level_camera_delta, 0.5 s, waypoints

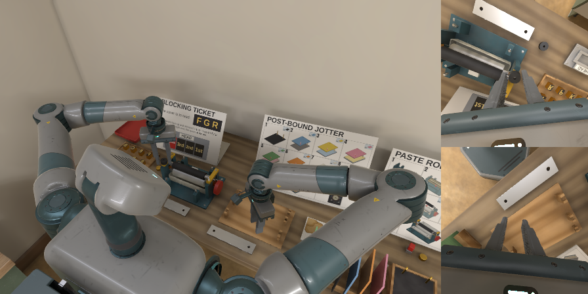R 107 908 572, 0 100 0, -30 0 95, 34. L -249 874 855, 0 100 0, -100 0 -9, 35. Base. Camera 992, -1 68 73, 100 2 0

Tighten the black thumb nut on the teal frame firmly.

R500500500 L500500500500357500500 B500500500
